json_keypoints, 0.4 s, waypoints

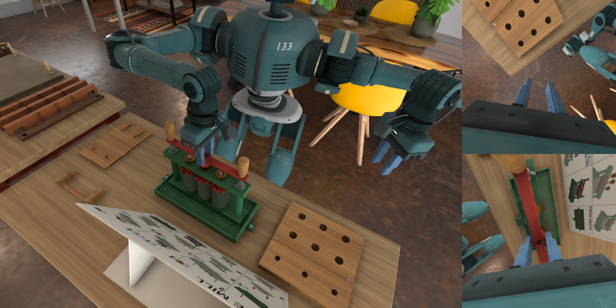R 454 -31 1005, 1 0 -100, 99 -17 1, 26. L 313 387 1030, 1 0 -100, -85 -52 -1, 30. Base. Camera 846 181 1475, -66 -24 -72, -38 92 5
{"right": {"points": [452.8, -30.4, 1124.9, 430.8, -26.8, 1004.8, 476.3, -34.5, 1005.1]}, "left": {"points": [311.1, 387.3, 1150.3, 291.3, 374.2, 1030.0, 333.9, 400.2, 1030.6]}, "base": [0.0, 0.0, 0.000]}

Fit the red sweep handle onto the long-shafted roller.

{"right": {"points": [452.3, -29.7, 1118.9, 443.1, -29.0, 998.8, 464.0, -32.4, 999.0]}, "left": {"points": [311.2, 388.2, 1150.4, 290.6, 373.8, 1030.4, 333.1, 400.0, 1030.3]}, "base": [-0.1, -0.2, 0.000]}
